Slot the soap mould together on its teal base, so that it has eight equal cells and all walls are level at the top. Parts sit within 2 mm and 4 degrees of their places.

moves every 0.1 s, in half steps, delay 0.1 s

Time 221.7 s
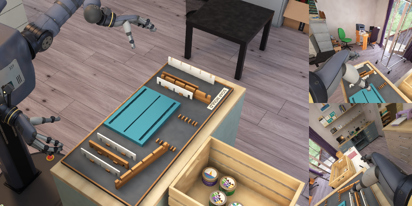C544 R417737455588541523523506403096t515488623i521606624m504606625r487607622l472604602e319747414 L485726572560572464429526434096t515512623i521394624m504394625r487393622l472396602e420708650

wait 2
Li501500500r500511501l500502501
Li502500500m501500500r500542494l502524507
Lm502500500r502564467l506554496
Lr503552448l507562468
Li501500500r502525456l504539454
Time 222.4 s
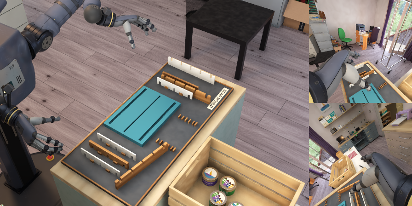C544 R417737455588541523523506403096t515488623i521606624m504606625r487607622l472604602e319747414 L485726572560572464429526434096t515512623i523395624m505394625r488436614l474422609e420708650

Ll502512462
Lr500500495
Lt500499500i500501500m500501500r500499495l501499494
L502508510t500491501i500512501m500509500
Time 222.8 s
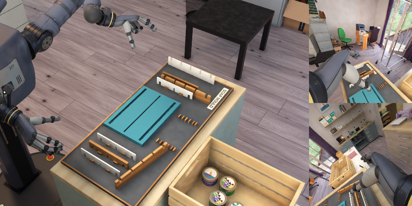C544 R417737455588541523523506403096t515488623i521606624m504606625r487607622l472604602e319747414 L485726572560572464429526434096t515512623i524395624m506394625r490461571l479461562e420708650

L507522523t500489501i500515501m500512500l500500499
L514542541499498502500t500485501i500513500m500512500
L519558559t500487500i500511500m500512500
L523568570501498503500t500487500i500512500m500512500
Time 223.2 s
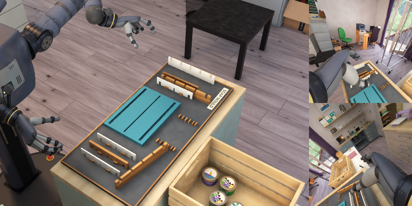C544 R417737455588541523523506403096t515488623i521606624m504606625r487607622l472604602e319747414 L487731577559572464430525434079t515501624i524409625m506405625r490460567l479461560e419717654

L524572572501498503500t500486500i500513500m500512500
L525572571501498503500t500487500i500512500m500512500e471666507
L528572570500496504500t500489500i500512500m500512500
L535572568502494505500t500491500i500510500m501512500
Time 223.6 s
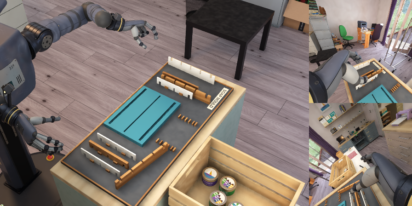C544 R417737455588541523523506403096t515488623i521606624m504606625r487607622l472604602e319747414 L492746592558573465429524433048t515484624i524424625m506420625r490460567l479461560e415752659

L542570563502494505500t500491500i500505500m501511500
L554570555501494507500t500498500i500503500m500505500
L564566548500492509500t500497500m500503500
L573562537501490512500t500497499i500503499m500502499r500500499e518468504
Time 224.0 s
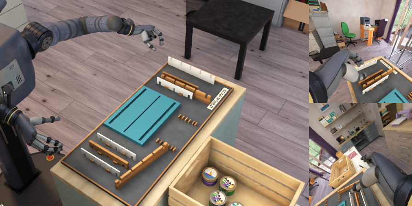C544 R417737455588541523523506403096t515488623i521606624m504606625r487607622l472604602e319747414 L502762606556577468431521431027t515474624i524433625m507433625r490460567l479461560e409767658

L582556528501490513500t501487497i499507498m500507498r500500497l500500498
L573542518501490512500t500496499i500502499m500502499r500500499l501500500e543414502
L552526510500492509500t501491498i500504500m499505499r500500498l500500498
L540516509501494507500t499506501i501496501m500497501r500500501l500500501e531450490
